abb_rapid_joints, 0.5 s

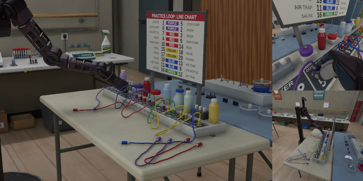R joints 29 12 65 56 -3 -35 36, 485 -544 59, 65 10 -76, 0 -99 -13, 1, tips 12 29 105, 14 47 106, 6 38 53, -8 36 47, -18 35 42. Torso joints 747. Base. Camera -1227 -1632 526, 84 50 -22, 51 -86 0
MoveAbsJ [29.0,12.1,64.6,55.7,-2.9,-35.4,36.0], vmax, fine, tool0;
g_MoveTo 0.6;
Set_thumb [12.4,29.5,104.7];
Set_index [14.2,47.3,105.6];
Set_middle [5.6,38.0,52.7];
Set_ring [-8.3,36.2,47.0];
Set_little [-18.1,35.0,42.5];
Set_torso [747.2];
Set_base [0.0,0.0,0.0];

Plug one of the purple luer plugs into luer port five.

MoveAbsJ [28.8,12.4,64.7,53.6,-2.8,-33.9,35.9], vmax, fine, tool0;
g_MoveTo 0.0;
Set_thumb [17.2,59.4,89.7];
Set_index [19.9,19.4,89.7];
Set_middle [5.5,37.5,53.5];
Set_ring [-8.4,36.0,46.7];
Set_little [-17.6,34.3,43.2];
Set_base [0.0,-0.1,0.0];
